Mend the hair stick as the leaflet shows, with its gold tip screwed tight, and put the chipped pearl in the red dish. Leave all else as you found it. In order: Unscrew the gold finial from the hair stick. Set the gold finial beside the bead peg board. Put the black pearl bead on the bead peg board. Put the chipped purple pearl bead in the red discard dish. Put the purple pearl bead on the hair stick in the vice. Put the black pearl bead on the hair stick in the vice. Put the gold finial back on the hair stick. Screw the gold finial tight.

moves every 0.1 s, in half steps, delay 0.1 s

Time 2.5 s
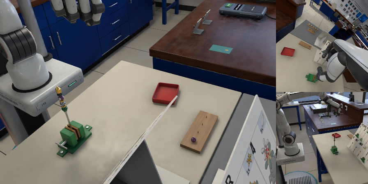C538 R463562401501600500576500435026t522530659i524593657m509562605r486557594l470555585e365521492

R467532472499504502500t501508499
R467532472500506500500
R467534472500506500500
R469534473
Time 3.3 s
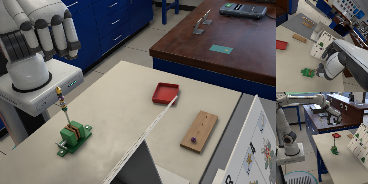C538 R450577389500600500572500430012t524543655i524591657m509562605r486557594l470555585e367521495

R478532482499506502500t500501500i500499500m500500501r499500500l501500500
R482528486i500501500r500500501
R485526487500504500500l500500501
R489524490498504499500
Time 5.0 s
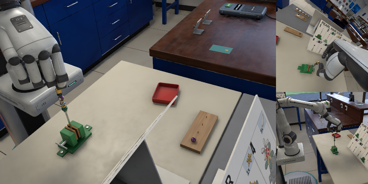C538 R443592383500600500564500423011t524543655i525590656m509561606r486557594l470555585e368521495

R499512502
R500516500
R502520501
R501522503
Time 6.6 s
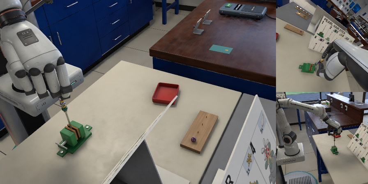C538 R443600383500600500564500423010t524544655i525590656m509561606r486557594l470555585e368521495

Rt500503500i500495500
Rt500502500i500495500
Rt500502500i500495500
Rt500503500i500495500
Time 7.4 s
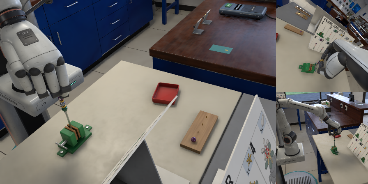C538 R443600383500600500564500423000t524551656i526582658m509561606r486557594l470555585e368521495

Rt501509495i502489495m500499495l501501496
R500498500500496500500i502489494m500500495r500500496
R500498500500480500500t501510496i502489495m500500495r500500496l501501496
R500498500500462500500m500500495r500500496
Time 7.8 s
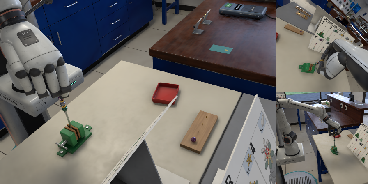C538 R443600383500600500565500424000t524552654i526580656m509561601r486557590l470556581e369521494

R502498501500452500500m500500496r500500496l501501497
R502498501501448498500m500500496r499501496l500501497
R502498501503444499500m500500496r499501496l500501497
R502498501503438499500m500500496r499501496l500501497
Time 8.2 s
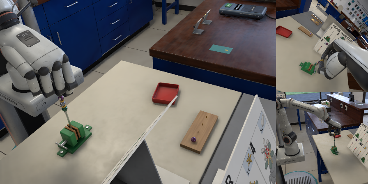C538 R443600383500600499586500449000t524552654i526580657m509561595r486557585l470558577e372520489

R502498501502432501500m500501497r500501497l500501497
R502498501502428501500
R501498503502424501500m500502498r500502498l500501498
R501498503502422501500
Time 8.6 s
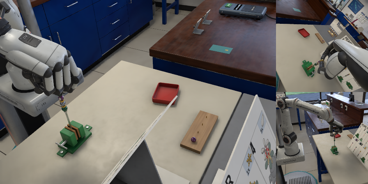C538 R444600383500600499600500498000t524552654i526580657m509562591r486558581l469559573e378519475

R503498503502422501500
R501498503504422501500r499502499
R501498504504422501500
R501498504503434503500
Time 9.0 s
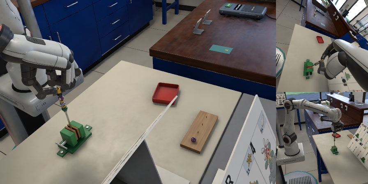C538 R444600383501600498584500554000t524552655i526580657m509564589r486560579l469560572e384522458

R501498504503450503500
R501498504503470503500
hold
hold
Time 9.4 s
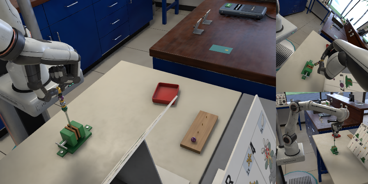C538 R445600383502600500558499582000t524551655i526579657m509564589r485561579l469560572e390526448

hold
Rt501506497i501495497
Rt500501500i500499500
Rt500499500i500501500
Rt500499500i500502500
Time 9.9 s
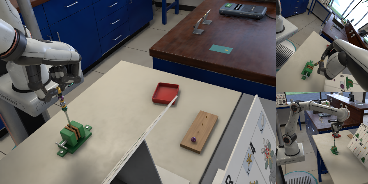C538 R445600383501600501557499582000t524550655i526580657m509564589r485561579l469560572e390526448

R497498501t500499499i500502499
Rt500498499i499503499
Rt500496500i499505500m500499505r500499502l500499502
Rt501497500m500499508r500497509l501497507
Rt501499500m500499508r500499507l501498505
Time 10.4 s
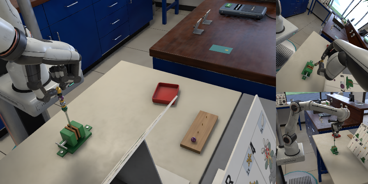C538 R445600383500600501558499582005t524547655i525584656m509563590r485561580l469560572e390526448

Rt501501500i500501500m500500509r500499504l501498508
R499500502500512500500m500500508r501497505
R498500499499536502500t500501500m500499505r500497505l501499505
R496498499497562501500m500500503
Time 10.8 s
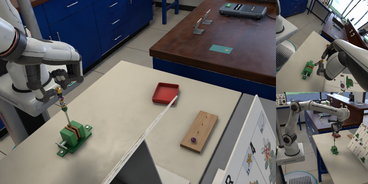C538 R445600383500600501560499580007t525546655i525587657m509562602r486558588l469556581e390526448

R496496501498580499500r500501502l501500502
R496496501497590497500r500501502
R496498501497592497500r500501502
R496496501496588499500l500499500
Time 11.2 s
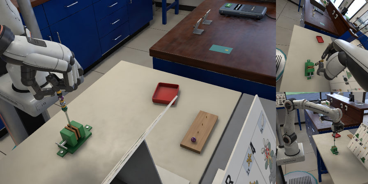C538 R444600383498600502593501536006t525546655i525587657m509562605r486557592l470556584e383521462

R496496501494582498500
R497496501494572498500
R497498501494568498500
R497498501496562499500
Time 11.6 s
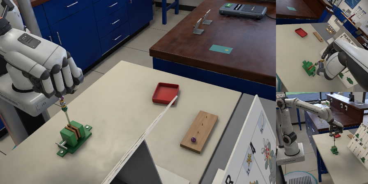C538 R443600383499600502597501476006t525546655i525587657m509562605r486557593l469555585e376519480

R497498503496554499500
R497498501496550501500
R497498501496550501500
R499498502497550501500
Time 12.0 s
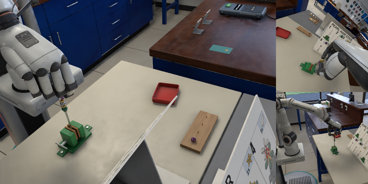C538 R443600383500600501578501438006t525546655i525587657m509562605r486557593l469555585e371520491

R499498502497546501500
R499498502497546501500
R499498502497546501500
R499498502497548501500
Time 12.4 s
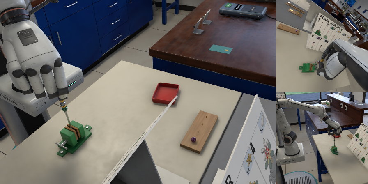C538 R442600383500600501551501414006t525546655i525587657m509562605r486557593l469555585e367521495

R499500502499550502500
R499500502499556502500
R500500500499558502500
R502498501499564502500
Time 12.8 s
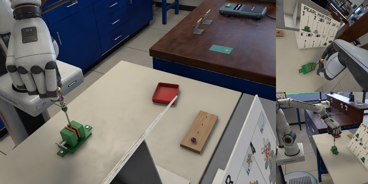C538 R442600384501600501514501401006t525546655i525587657m509562605r486557593l469555584e365521493

R501500503499580504500
R501498503501594504500
R502500501501600504500
R502502501501602503500
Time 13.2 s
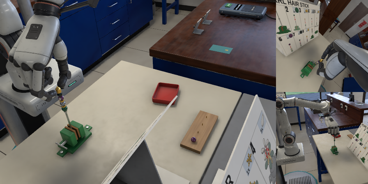C538 R442599384502600500456500410006t525546655i525587657m509562605r486557593l469555584e373519482

R504502501501604503500
R504500501503600503500t500504500i501495500
R502502501503582503500t500505500
R502502501503558503500i500495500
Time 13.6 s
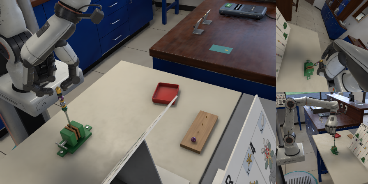C538 R443599385501600498406501465005t525547655i525586657m509562605r486557593l469555584e392522467

R499502502504528501500t500498500i500495500
R498502499502498501500i500495500
R496500501502466501500t500501499i500498499
R496500501502438501500t501505498i501498497m500500497r500501497l501501498
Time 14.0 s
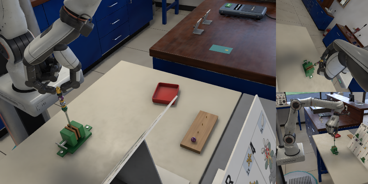C538 R443600385500600499401500489002t524548655i526580657m509562605r486557593l469555584e398524461

R496498499500416500500t501507497i501496496m500499495r500500496l501501496
R496496499499402497500r500500496
R496496499499396497500i500495498m500500495r500500496l501501496
R496496499499396497500m500500495r500500496l501501496
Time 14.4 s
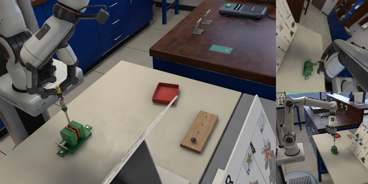C538 R443600384499600501423500436000t525550654i526579655m509561601r486557590l470556581e385520473

R499496497499398497500t500505499r500501496
R500496500497406495500m500500496r500501496l500501497
R500496500497424495500m500500496r500501496l500501497
R500498500497438497500
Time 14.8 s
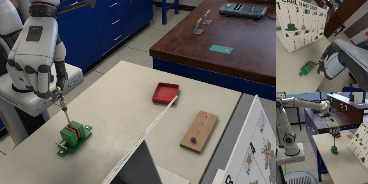C538 R442600383499600502489501401000t524551654i526580656m509561595r486558585l470557577e369520487

R500498500499442497500i501495498m500501496r499501497l500501497
R499498502499446496500
R500498500499450496500
R500498500499454497500t501504498m500502499r500502499
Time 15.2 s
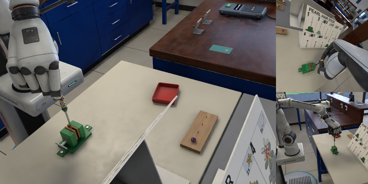C538 R443600383499600501534501406000t524551654i526580656m510562590r486559581l469559573e366521494

R500498500499454497500
R500498500499454497500
R500498500501452498500
R500498500501452496500
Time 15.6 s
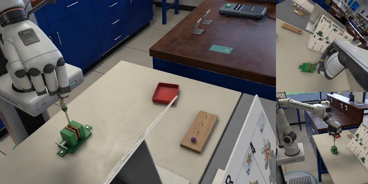C538 R443600383499600500564501424000t524551654i526580656m510564589r486560580l469559573e368521494

R500498500501450496500
R502498501501450498500
R502498501503444499500
R502498501503436499500
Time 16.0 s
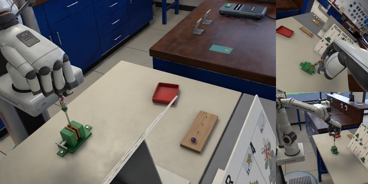C538 R443600383499600499588500452000t524551654i526580657m510564589r486560580l469559573e373520489

R502498501503434499500
R501498503503428499500
R501498503503420499500t502506498i501494498r499501499
R501498503502414501500
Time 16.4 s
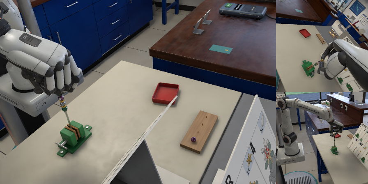C538 R444600383500600499600500502000t524551654i526580657m510564589r486560580l469559573e378519474

R501498503504410501500
R501498504504412501500
R501496504503424503500
R501496504503442503500
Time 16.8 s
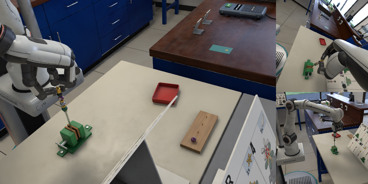C538 R444600383501600499577500563000t524551655i526580657m510564589r485561580l469559573e386523455

R499496502503468503500
R499496502
hold
hold
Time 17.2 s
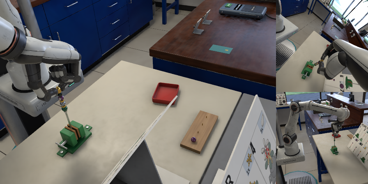C538 R445599383501600500557500582000t525551655i526580657m510564589r485561580l469559573e390526448

R499498502500500500500
hold
hold
hold
R499498502
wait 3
Rt500506497i501495497
Rt500502499i500498499r501500500l499500500
Rt500499500i500501500
Rt500499500
Rt500498500i500502500
Rt500498500i500502500r499500500l501500500
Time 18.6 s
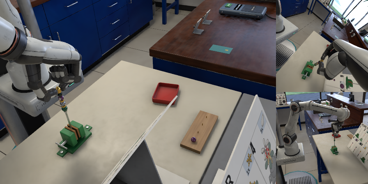C538 R445600383500600500557500582002t525549655i526581657m510564589r486561580l468559573e390526448

Rt500496500i499505500m500500501l501500501
Ri499505500m500499507r499498506l502498505
Rt500499499m499499508r500498505l501499505
Rt500501499i500501499m499500508r500498509l501499505
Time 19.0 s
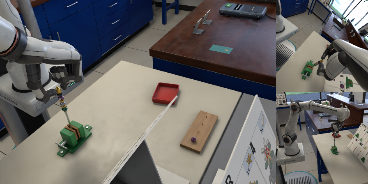C538 R445599383500600500557500582008t525545655i525586657m510563593r486559583l469558576e390526448

R497500501500502500500m500500506r500499507l500500504
R497498501500522500500m500500503r500499507l500500504
R497496501500546500500m500500503r500500503l500500502
R496494501500570500500m500500503r500500502l501500502
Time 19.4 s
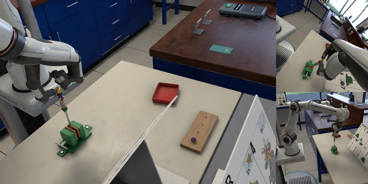C538 R445600383500600501566500575007t525546654i525587657m509563600r486557592l469557581e389526449

R496496501498586499500
R496498501496592499500m500500503l501499502
R496498501496590499500
R496496501496584499500m500499502
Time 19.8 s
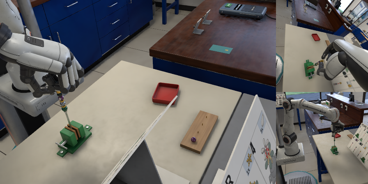C538 R444600383498600502599501514007t525546654i525587657m509563604r486558593l470556583e380520468

R496496501494578498500l500499501
R497498503494572498500
R497498503494566498500r500500501l501499501
R497498501494558498500
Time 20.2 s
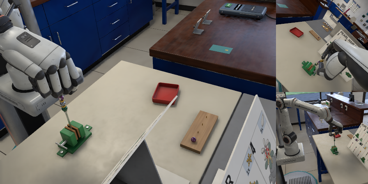C538 R443600383499600502594501465006t525546654i525587657m509562605r486558593l469556584e376519482

R497498501496552499500
R499498502497550501500
R497498501497548501500
R499498502497548501500
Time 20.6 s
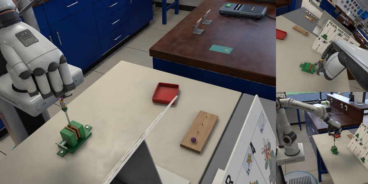C538 R443599383500600501572501431006t525546654i525587657m509562605r486557594l470555585e371520492

R499500502497548501500
R499500502497546501500
R499498502497546501500
R499498502497548501500
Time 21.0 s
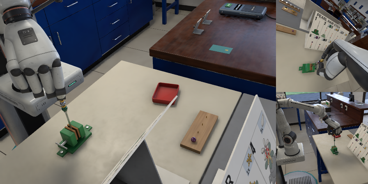C538 R443599383501600501543501410006t525546654i525587657m509562605r486557594l470555585e366521495

R499500502499552502500
R499500502499556502500
R500498500499556504500
R500500500499570504500
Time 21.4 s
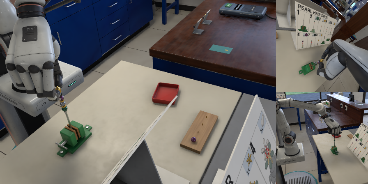C538 R442599384501600500504500400006t525546654i525587657m509562605r486557594l470555585e365521492

R501502503501588503500
R501500503501598503500
R502500501501602504500
R504502501501602504500
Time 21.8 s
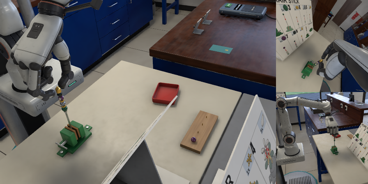C538 R442599384502600499442501419006t525546654i525587657m509562605r486557594l470555585e375519481

R503502503503604503500t500501500i500499500
R503502503503592503500t500505500i501495500
R502504501503574503500
R502504501504546501500i501495500
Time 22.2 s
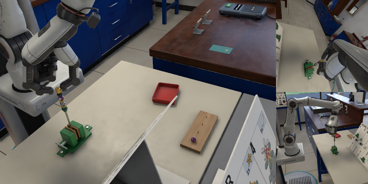C538 R443599385501600498403500477003t525549654i526584657m509562605r486557594l470555585e393522466

R500502500504518501500t500498500i500495500
R496500501502486501500t500497500i500495500
R496500501502456501500t500501499i500499499r500500499
R496498501502428501500t501504499i501498498m500500497r500500496l500501497
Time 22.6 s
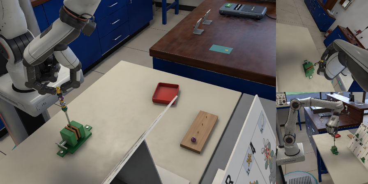C538 R443600384500600500402500481002t524548654i526580657m509562605r486557594l470555585e398524462

R496498499500408500500t501507498i501496497m500499495l501500496
R498498499499400497500m500500495r500500496l501501496
R498496499499396497500t500506498i500495498m500500495r500500496l501501496
R496496499499396497500m500500495r500500496
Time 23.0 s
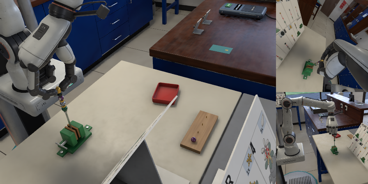C538 R443600384499600501444500417000t525550654i526580656m509562599r486557589l470556580e379519478

R498498499499398496500m500500496r500501496l500501497
R498498499497412495500m500500496r500501496l500501497
R498498499497432495500i501494497m500500496r500501496l500501497
R499498502497440497500
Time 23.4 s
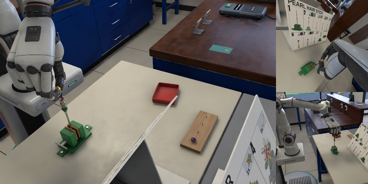C538 R443600383499600501501501400000t525551654i526580656m509562594r486558585l470558576e368520488

R499498502499444497500m500501497r499501496l500501497
R500498500499448496500
R500498500499452496500m500502498r500502498l500501498
R498498499499454497500
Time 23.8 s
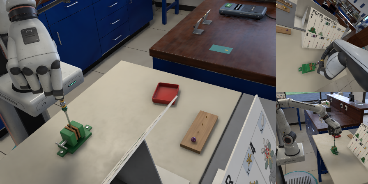C538 R443600383499600501541501409000t525551654i526580656m509563591r486559580l469559573e366521494

R498498499499454497500i501494498m500501499r500502499
R500498500501452496500
R500498500501450496500
R500498500501450498500
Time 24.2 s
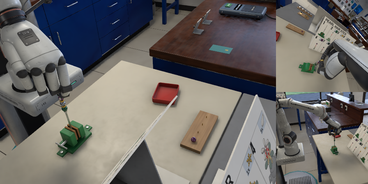C538 R443600383499600500574501432000t525551654i526580657m509564589r486561580l469559572e370521493

R500498500501450498500
R500498500501448498500
R502498501501440498500
R502498501503436499500
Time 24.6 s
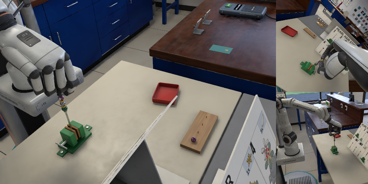C538 R443600383499600499592500462000t525551654i526580657m509564589r486561580l469559572e373520488

R502498501504432499500
R502498501504424499500
R501498503503416499500
R501498503503410499500
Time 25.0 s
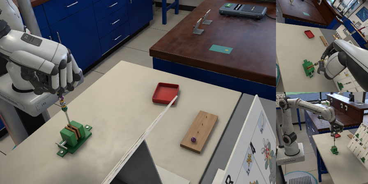C538 R444600383500600499599501515000t525551654i526580657m509564589r486561580l469559572e379520472

R503498503504408501500
R503496503506416502500
R501494503506426502500
R501494503504452501500
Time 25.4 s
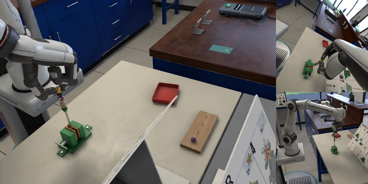C538 R444599383501600499564500577000t524551654i526580657m509564589r486561580l469559572e388525451

R501496503503480503500
Rt500506498i502493496
hold
hold
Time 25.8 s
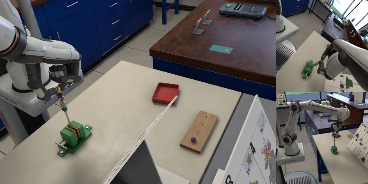C538 R445599383500600500557500582000t525551655i526580657m509564589r486561580l469559572e390526448

Rt500503499i500497499
Rt500500499i499500500
Rt500499500i499501500
Rt500498499i500502499
Rt500498499i500502499
Rt500497500i500504500
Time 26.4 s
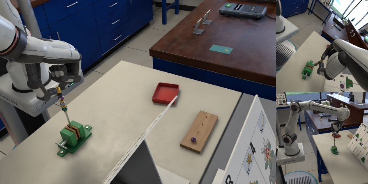C538 R445599383500600500557500582003t524548655i526581657m509564589r486561580l469559572e390526448

Rt500497500
Rt500499500i499504500m500498507r500499502l501498505
Rm500499508r500497509l500498504
Rt500501500m499500508r500498506l501497508
